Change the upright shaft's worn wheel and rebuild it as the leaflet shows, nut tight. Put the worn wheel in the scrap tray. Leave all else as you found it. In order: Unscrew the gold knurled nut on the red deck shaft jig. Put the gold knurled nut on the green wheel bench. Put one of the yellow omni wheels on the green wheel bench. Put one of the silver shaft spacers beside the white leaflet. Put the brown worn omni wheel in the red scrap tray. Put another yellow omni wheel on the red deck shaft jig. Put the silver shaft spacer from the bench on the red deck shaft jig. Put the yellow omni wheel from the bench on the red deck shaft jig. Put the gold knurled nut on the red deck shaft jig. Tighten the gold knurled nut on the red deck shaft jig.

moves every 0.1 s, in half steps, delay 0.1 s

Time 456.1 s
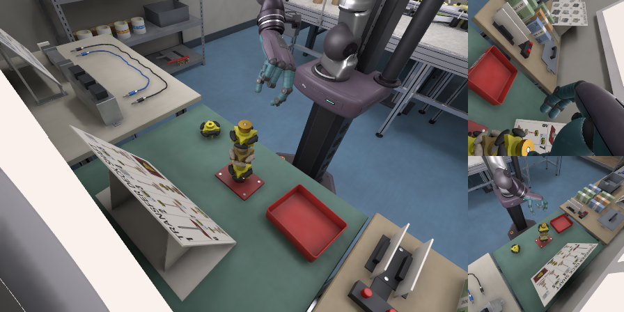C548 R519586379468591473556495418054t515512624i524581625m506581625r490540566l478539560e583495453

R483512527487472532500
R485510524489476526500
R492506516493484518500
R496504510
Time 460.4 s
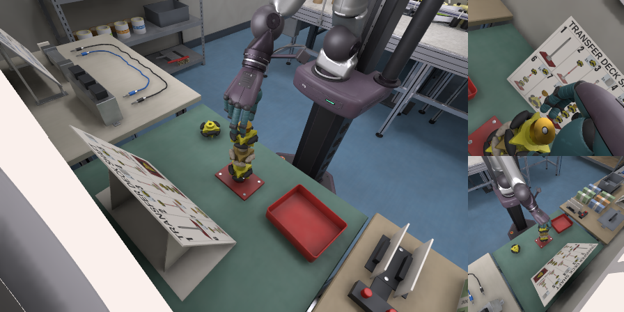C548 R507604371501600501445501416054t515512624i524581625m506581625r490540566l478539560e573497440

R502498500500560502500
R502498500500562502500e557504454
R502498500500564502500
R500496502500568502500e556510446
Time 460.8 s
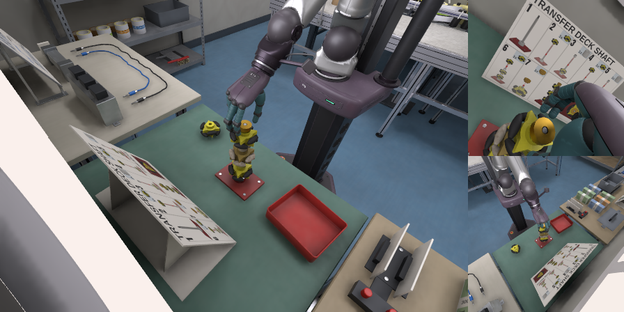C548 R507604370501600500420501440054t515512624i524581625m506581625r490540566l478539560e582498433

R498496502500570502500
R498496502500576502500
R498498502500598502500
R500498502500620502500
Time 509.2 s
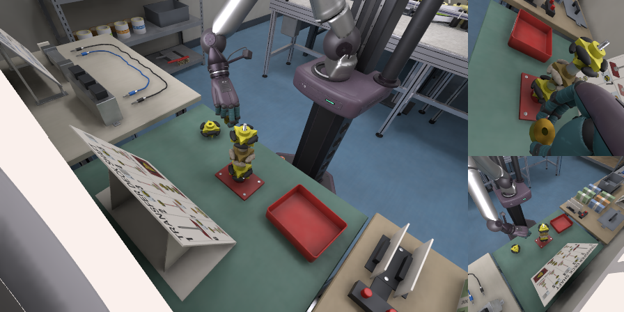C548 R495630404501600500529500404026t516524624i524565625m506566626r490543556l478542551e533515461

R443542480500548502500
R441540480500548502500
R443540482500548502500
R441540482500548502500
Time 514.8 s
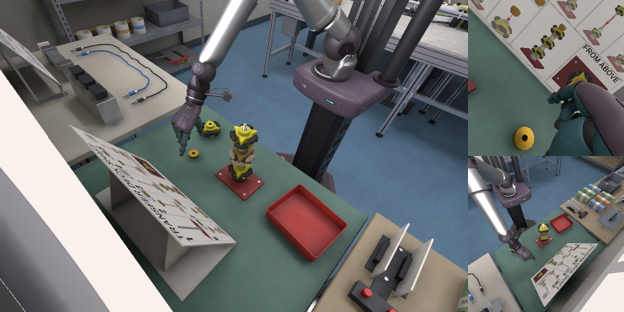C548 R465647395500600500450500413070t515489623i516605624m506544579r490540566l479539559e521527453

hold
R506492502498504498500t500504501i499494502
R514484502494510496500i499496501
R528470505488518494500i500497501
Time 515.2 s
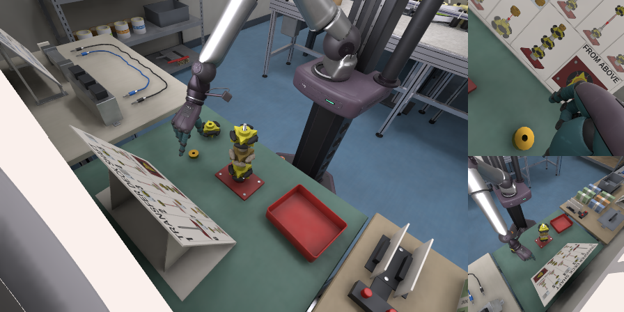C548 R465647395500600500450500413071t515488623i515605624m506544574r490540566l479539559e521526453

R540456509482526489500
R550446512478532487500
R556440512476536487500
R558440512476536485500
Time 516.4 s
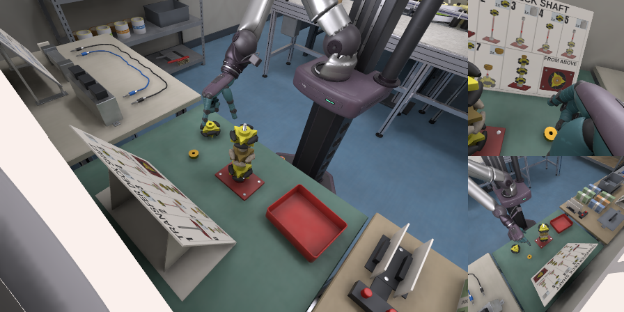C548 R489621398510592461411491455065t515492624i515600625m506544574r490540566l479539559e537528500

R556448494474536487500
R555454478476536487500
R551460464474538485500e471556523
R548468445476536485500e442554492
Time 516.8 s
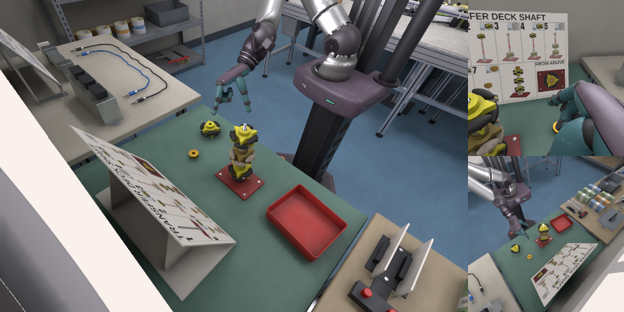C548 R498612397507585447403493476065t515492624i515600625m506544574r490540566l479539559e542535511

R542478427478534487500
R535490413482526489500
R523502405
R513514412494508498500
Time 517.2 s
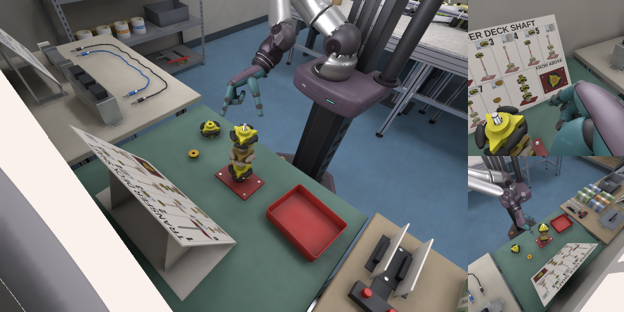C548 R505608386502577436400499496065t515492624i515600625m506544574r490540566l479539559e530543506

R504522426
R504522450
Re473516467
hold
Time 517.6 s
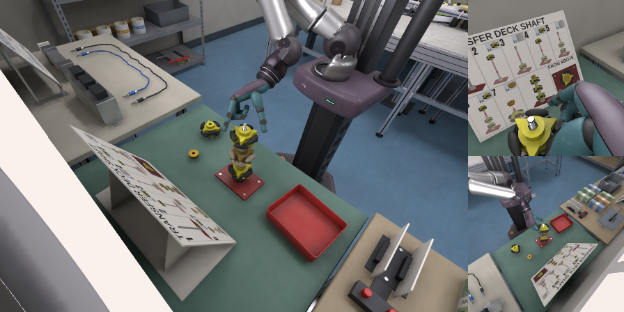C548 R506611373501575434400500499065t515492624i515600625m506544574r490540566l479539559e518546492

R502500500
hold
hold
Rt500507501i500497500
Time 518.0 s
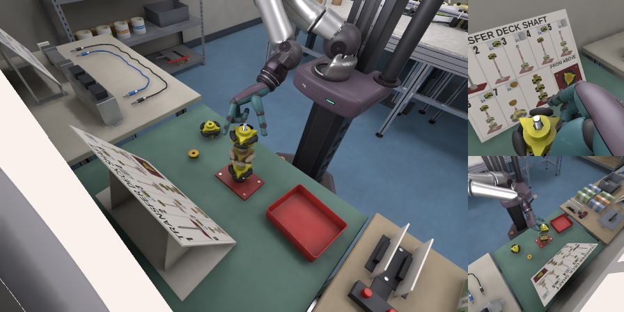C548 R506611372500575434400500500065t515492624i515600625m506544574r490540566l479539559e517547490

Ri500497500
hold
Rt500503500i500502499
Rt500502499i500508498
Rt500502499
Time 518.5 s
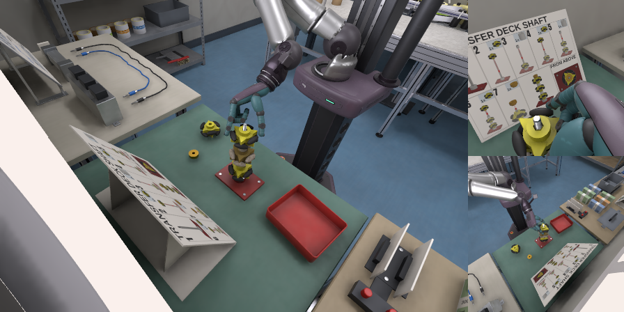C548 R506611372500575434400500500055t515499625i515594627m506544574r490540566l479539559e517547490

Rt500503500
Rt500506500
Rt500506500
Rt500505500i500495501
Rt501513501i500486503m500500497r500501498l500501498
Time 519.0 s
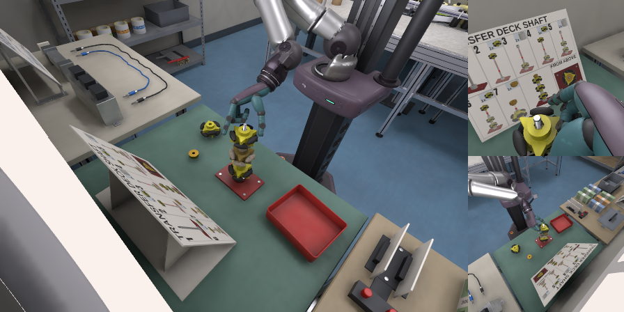C548 R507611372501575434400500499055t515503624i515602625m506544574r490540566l479539559e517547490

Rt501521500i500479503r500500497l501500497
Rt501522499i500482502m500500497r500500497l501500497
Rt501523498i501484501m500500497r500500497l501500497
R498486502m500500497r500500497
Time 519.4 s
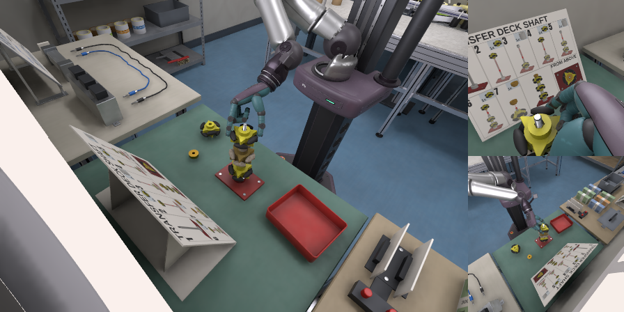C548 R507611372501575434400500499047t515505625i515591627m506544571r490540563l479539557e517547490

R498464502t501523498m500500497r500500497l500500498
R498436502m500500497r500501497l500500498e532458513
R498412502m500500497l500501498e541446517
R498398500e547444517
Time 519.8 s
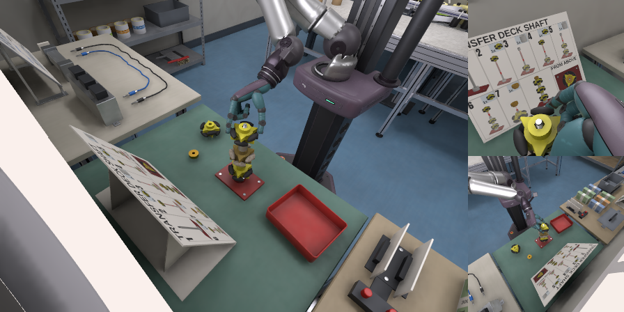C548 R507607372501575434400501499048t515505624i515592627m506544567r490540559l479539554e519544491

R500392494m500500497r500501498l500501498e546446513
R507406468
R518434429
R529470391500498500500m500501499r499501499l500501499
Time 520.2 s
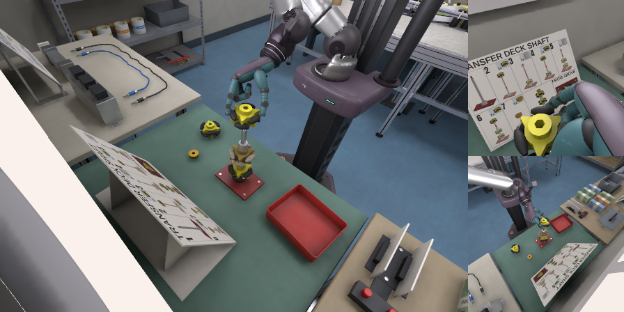C548 R507590370500575434400500500047t515506624i516593627m506544563r490542557l479541551e525533490

R534502371500496500500
R534530369e451500348
R532554377e451522350
R529576387e450542354
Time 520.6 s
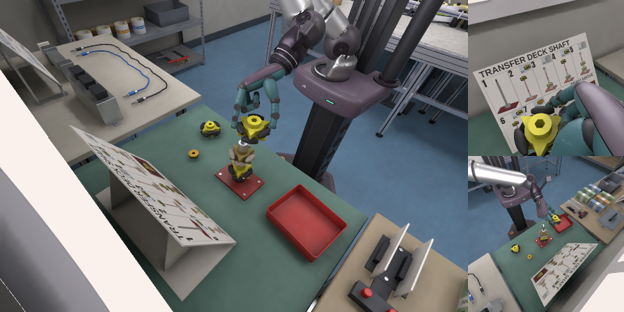C548 R511590352502575434400501498048t515506624i516593627m506545563r490542556l478541551e520530472

R527592397498498500500
R527600401
R527604405500498502500
R527604405500498502500e480578373
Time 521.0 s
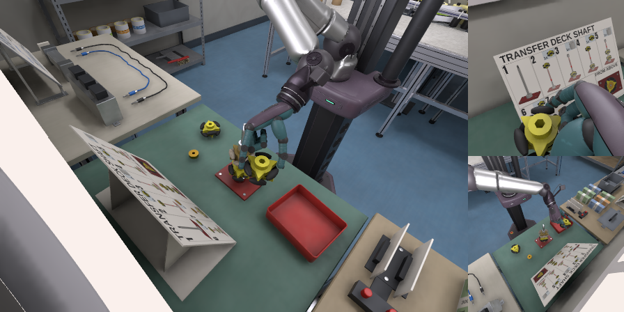C548 R515603334503575434400501497048t515506624i516593627m506545563r490542556l478541551e513538449

R525604405e488586380
R525606405500498500500t503521498i500482501r500501499
R525606405
R525604407500498500500
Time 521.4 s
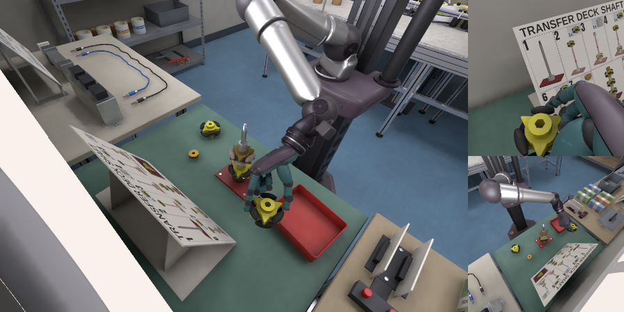C548 R520621317503575434400500496048t515506624i516593627m506545563r490543556l478541551e510551428

R525604407498498500500
R523604415e525592409
R518602427498498500500e526592421
R512596448e522582443
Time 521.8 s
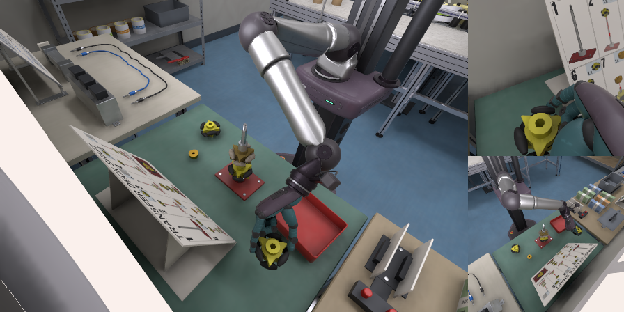C548 R524638301504575434400500494047t516507624i515594627m506545563r490543556l478542550e514565411

R507584472
R502564492t501521499
R500542502
R498524504
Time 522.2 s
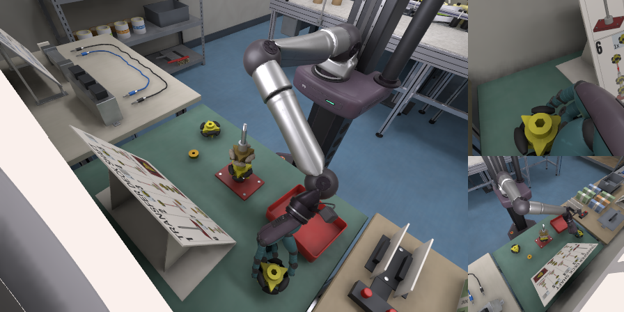C548 R526653294504575434400500494047t516507624i515594627m506545563r490543556l478542550e517576403

hold
hold
hold
hold
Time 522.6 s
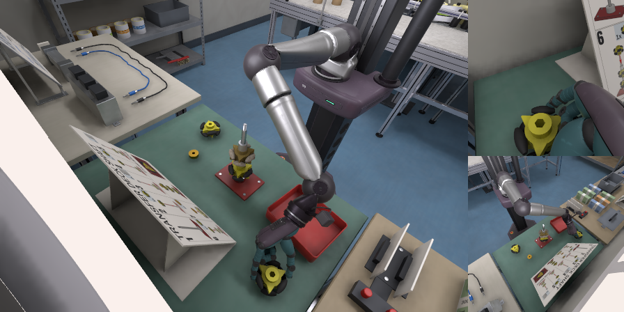C548 R525656294504575434400500494048t516506625i515593627m506545563r490543556l478542550e517578403

Rt500521498
hold
R500496504
hold
hold
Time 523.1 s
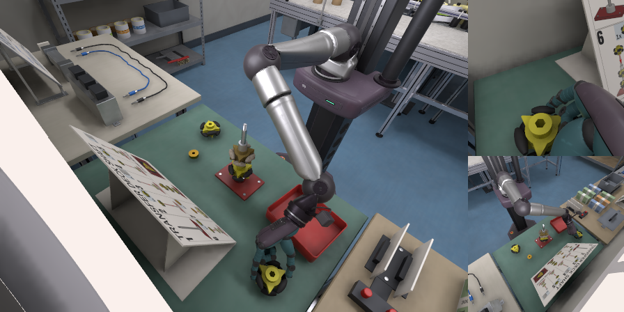C548 R525656294504575434400500494047t515507625i515594627m506545563r490543556l478542550e517578403

R500498504
hold
hold
Rt501510500i501491501
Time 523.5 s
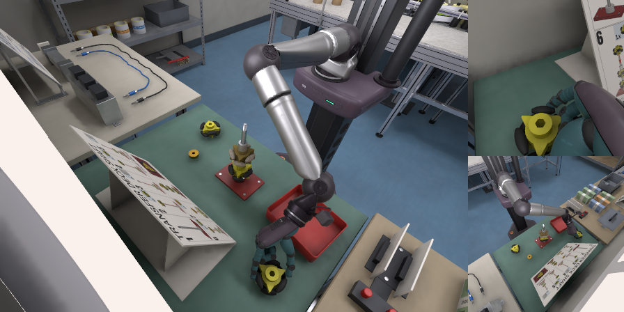C548 R525656295504575434400500494047t514507625i515594627m506545563r490543556l478542550e517578403

R500496502t499500500i500499500
Rt500498500i500502500
R500492502t500496500i500503500
R500484502t501487500i500507499m500499503r500499502l500499501
R500472502i500508498m500499507r501496503l501498505
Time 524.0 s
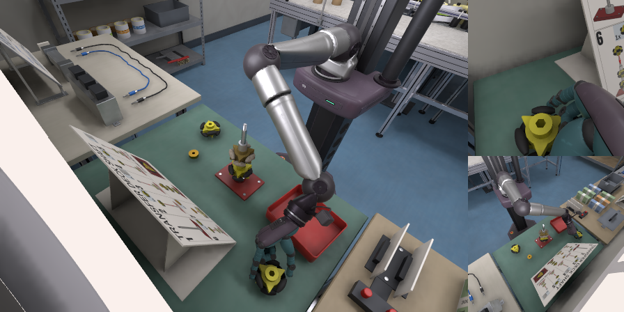C548 R525655295504575434400500494052t514504625i515597626m506545563r490543556l478542550e517578403

R500456502i500506498m500498507r500498506l500499504
R500444504t500499500i500501500m500500506r500499504l501498504
R500444504i500497501m500500505r500500503l501499504
R500452504r500500502l501500504e498476508
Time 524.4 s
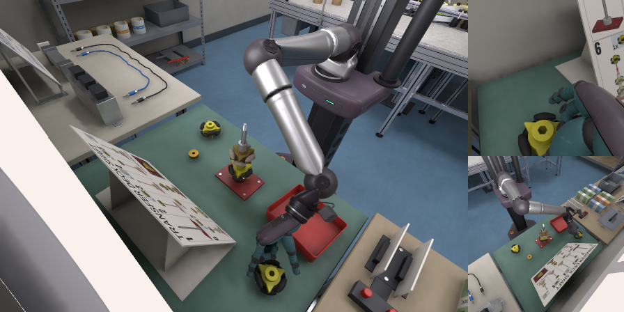C548 R525649295504575434400500494066t515492624i515603624m506543571r490540561l478539556e516572404

R500470502r500500502e498488506
Rr500500502l500500502e498496504
Rr500500502
Rm500500501r500500502
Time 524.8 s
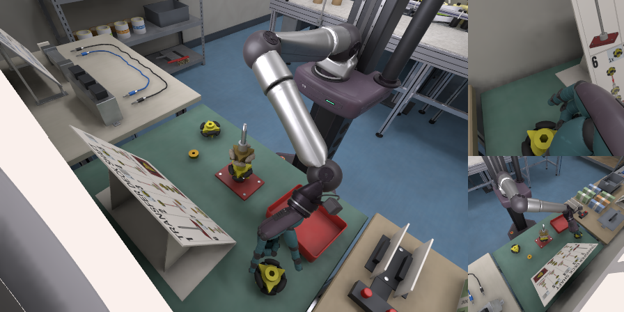C548 R525644295504575434400500494064t515493625i515601625m506543574r490540564l479539559e516571405

Rr500500502
hold
R502492514500502500500t500510500i500488500
R503482532500508500500
R506468560500514500500t500509499i500490499
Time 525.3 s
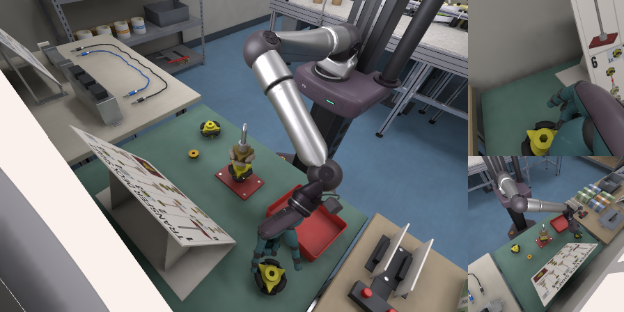C548 R525643296504575434400500495050t515501625i515590626m506543575r490540566l479539560e516570406

R507454588500522500500t500508499i500489499
R509446610500526500500t500511500i500487500e483454547
R510440622500530500500t500512500i500492500e484454550
R512438626500530500500t500511500i500495500
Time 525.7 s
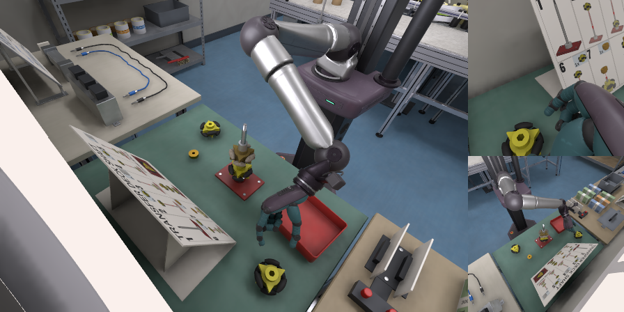C548 R526635312495575434400500508032t515513625i515577625m506543575r490540566l479539560e513563413

R512436626502532500500t500500499
R512438626502532500500t501505499i501490499m500500498r500500498l500501498
R510438626502532500500t501500500i500499500m500501500r499500500l500501500
R508440628500532500500t501510499i501492499m500500498r500500499l500500499e494454556
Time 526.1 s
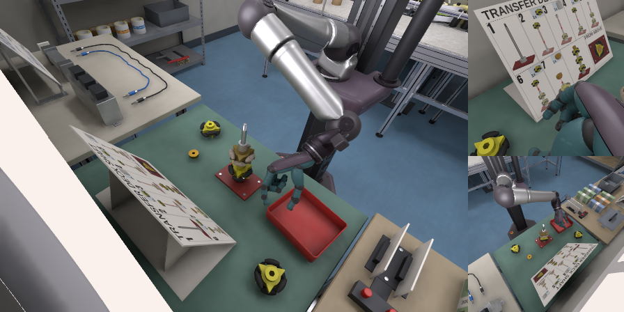C548 R528625332483575436403500526024t516518624i516571625m506543573r490540565l479540559e512554421

R506442630500532500500t499501501i499503501m500500501r500500501l500499501e494460560
R498452632500532500500e496460564
R488464632500532500500e510438566
R474480633502532500500t500499500e512440572
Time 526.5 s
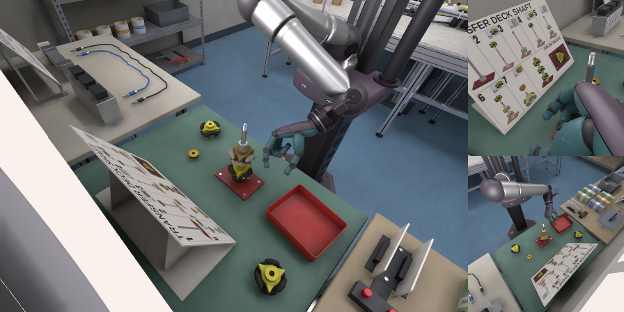C548 R528618350474575439408501540023t515520625i515574626m506543574r490540566l478539559e511548429

R466492633502532500500e510446578
R456502627502532500500e516446579
R444508616500532500500e518454577
R438514578500528500500
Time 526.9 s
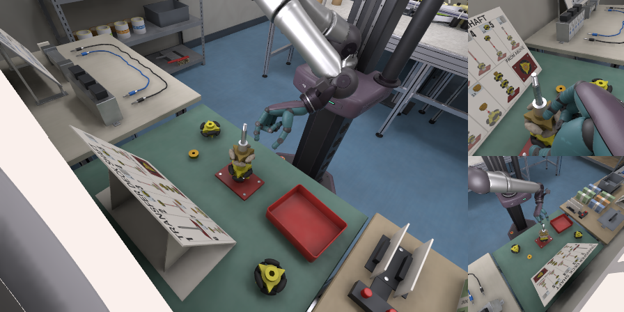C548 R520617374462575446418500557024t515520624i515574626m506543574r490540566l478539560e514537445

R433518522
R439522476
R449524458
R467522465500502500500
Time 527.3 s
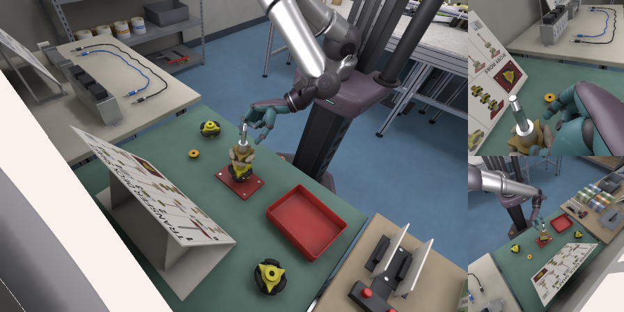C548 R510620375458575449423501564024t515520624i515574626m506543574r490540566l478539560e514537448

hold
hold
hold
hold
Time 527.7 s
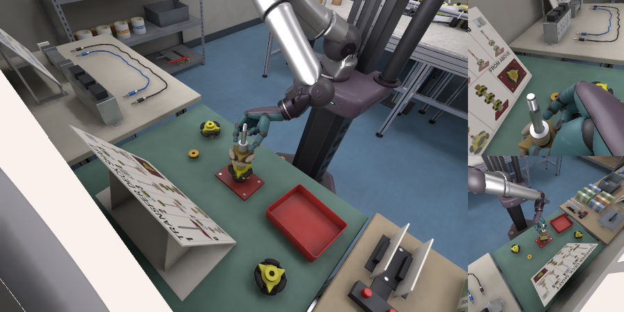C548 R507622372458575449423501564024t515520624i515574626m506543574r490540566l478539560e512539445

Rt500505500i500494500
hold
Rt500505500i500494500
Rt500504500i500494500
Rt500504500i500494500
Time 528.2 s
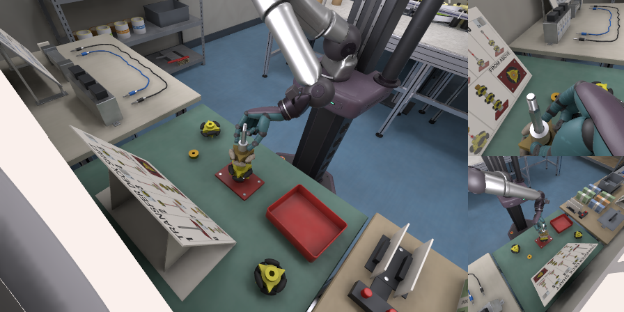C548 R507622372458575449423501564017t515524624i515569626m506543574r490540566l478539560e512539445

Rt500504500i501493500
Rt500505500
Rt500504499i500495498
Rt501508498i501491497m500500497r500501498l501501498
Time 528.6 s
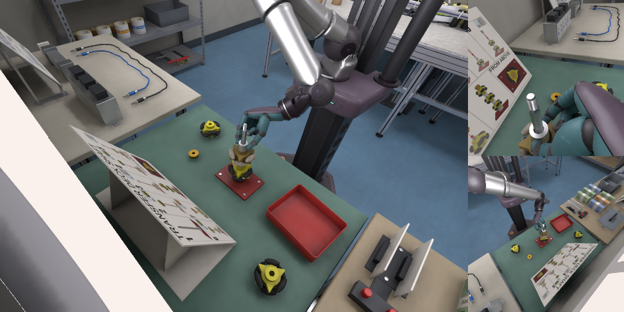C548 R507622372458575449423501564012t515527625i516564626m506543574r490540566l478539560e512539445

R500500502t501510497i502489496r500500497l501501497
R500488502i502490497m500500497r500500497
R500466502t500511497i501489497m500500497r500500497l501500497
R502438502m500500497r500500497e517468529
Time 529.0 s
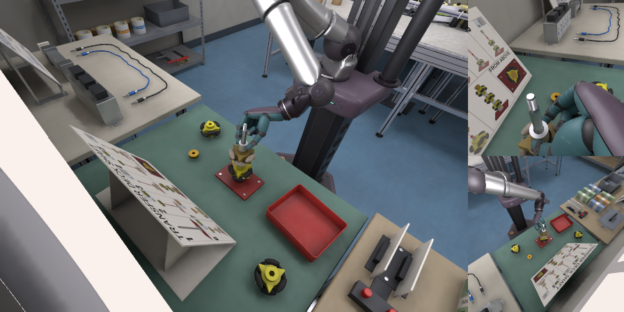C548 R507622372458575449423501564011t515527624i516563625m506543571r490540563l479540557e512539445

R502416502m500500497r500500497l500500498e525456539
R502406502t501511497m500500497r500500497l500500498e531452543
R500400502e535450545
R496400504m500500497r500501497l500501498e535454547
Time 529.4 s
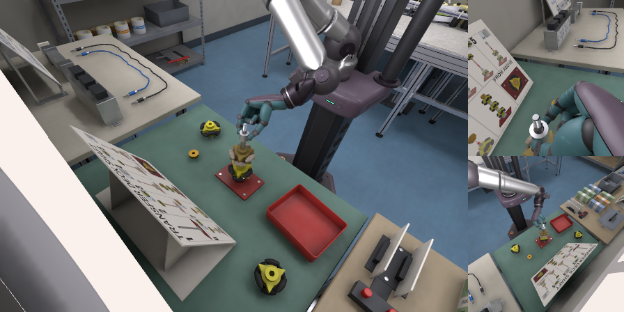C548 R507610372458575449423501564010t515528624i515563626m506544568r490540560l479540554e516533450

R486400506e534460553
R459420517m500500497l500501498e528474561
R423452530500502500500e514494570
R399496545m500501498r499501499l500501499e500514574
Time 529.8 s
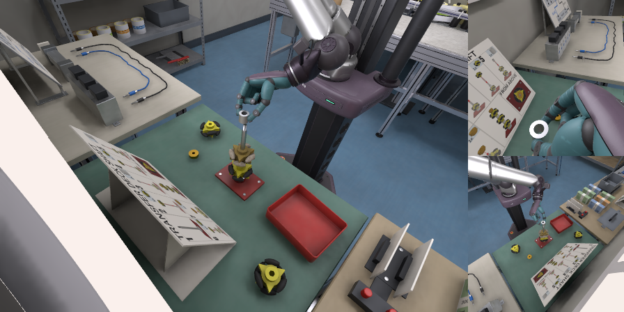C548 R504594373458575449423501564010t515528624i515563626m506544564r490541557l478541552e522525462

R394538555500504500500e486532564
R406570559e478542553
R420590560500504502500r500502499e475548543
R426602558500504502500e471554535
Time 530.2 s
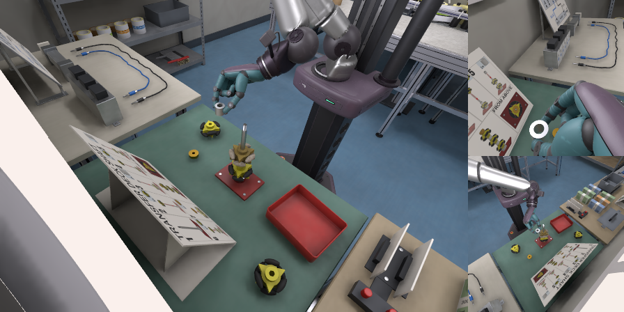C548 R489598380458576450425501566011t515528624i515563626m507545563r490542556l478542551e520529470

R428606556e469558529
R422606552500504500500e467562525
R417602545500504500500e467564521
R411598537e470566515
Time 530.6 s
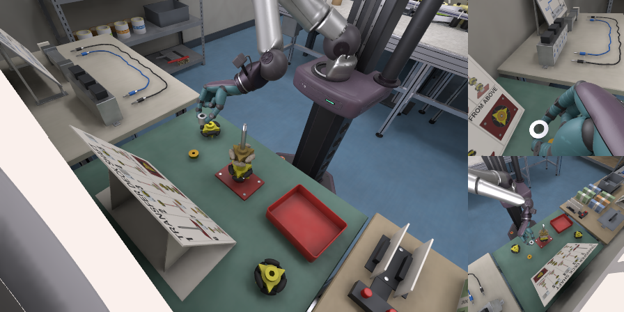C548 R474617390456576451426500567011t515528624i515563626m507545563r490543556l478542551e514541476

R403594531500504502500e470568509
R397590525500504502500e470570503
R393586521e470572495
R391584517500504500500e470574489
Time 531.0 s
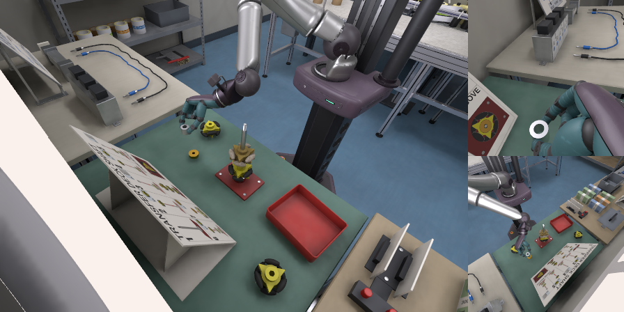C548 R460631395455575452427500568011t515528624i515563626m507545563r490543556l478542551e510549477

R391584515500504500500
R400584513
R418586511500504500500
R442582508
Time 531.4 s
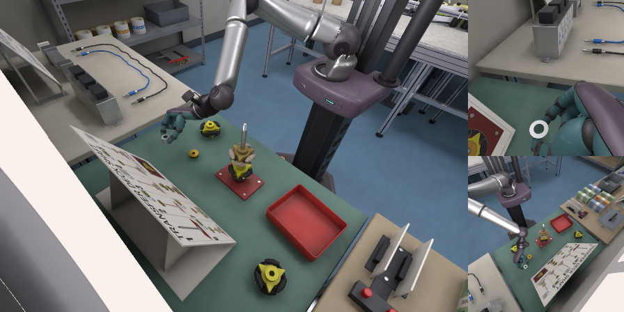C548 R442645397455576453428500570011t515528624i515563626m507545563r490543556l478542551e506561476

R470574505
R488556502e490548490
R498540500
R502522498
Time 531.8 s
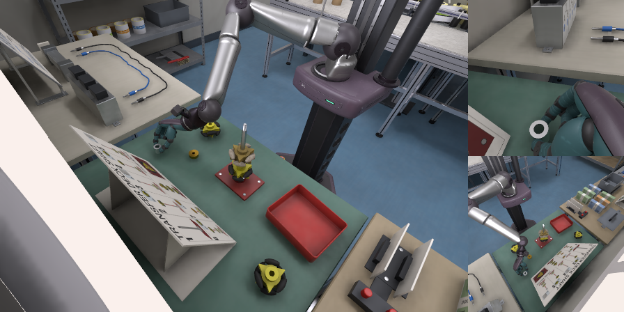C548 R434659398454576454429500571011t515528624i515563626m507545563r490543556l478542551e503572473

hold
R502502500
hold
hold
hold
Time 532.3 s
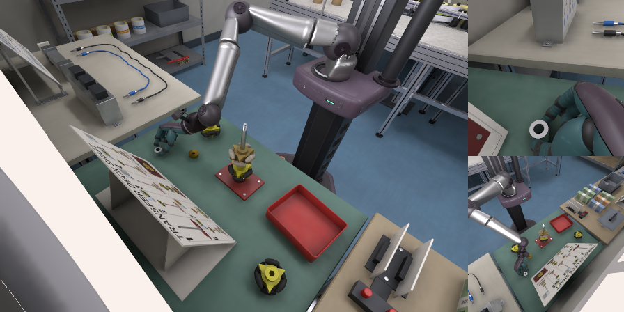C548 R434661398454576454429500571011t515528624i515563626m507545563r490543556l478542551e503573472

hold
R502500498
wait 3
Rt500508499i501492498
Rt500503499i500497499
Rt500499500i500501500
Rt500497500i500503500
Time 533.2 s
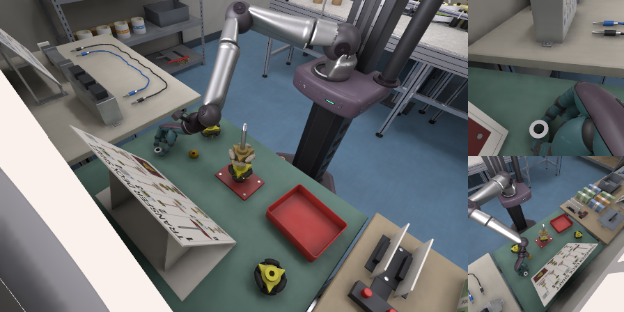C548 R434661398454576454429500571012t515527624i515564626m507545563r490543556l478542551e503573472

Rt500495500i500505500
R502498500t500483500i500519499m500499505r500498504l500498504
Rt500474500i500527500m500499506l500499503
Rt500473500i500531499m500500506r500498507l501498506
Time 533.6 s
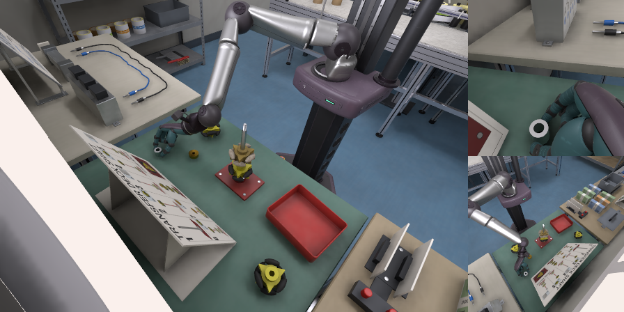C548 R434661398454576454429500571022t515520624i515571626m507544564r490543556l478541552e503574472

Rt500481499i500519499m500500506r500500504
Rm500500505r500500504l500500503
Rt500497500m500500504r500500502l500500502
Rr500500502
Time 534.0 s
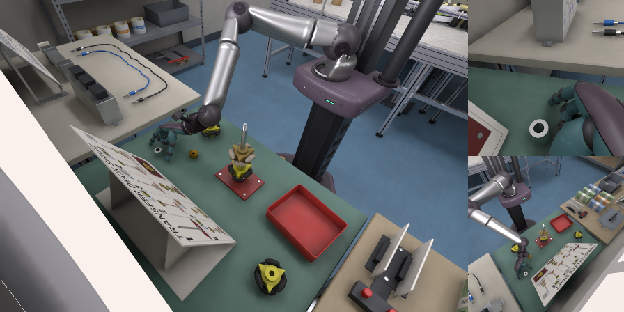C548 R435661398454576454429500571064t515493624i515601625m507544572r490541563l478539557e503573472

hold
Rr500499501l501500501
Rr500499501
hold
R502494500
R502476500
